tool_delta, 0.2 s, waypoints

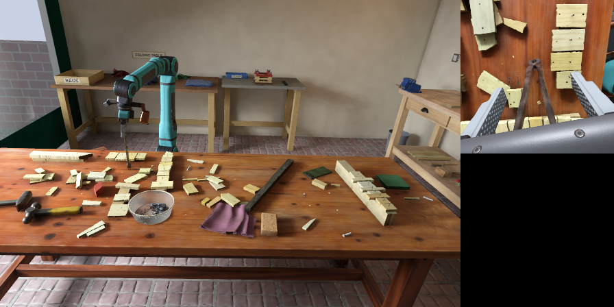R -525 561 1384, -15 99 3, -23 -7 97, 84. Base. Camera 1543, 2 44 90, 100 -4 0

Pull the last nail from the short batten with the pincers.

R499494507475500496516 B500500500
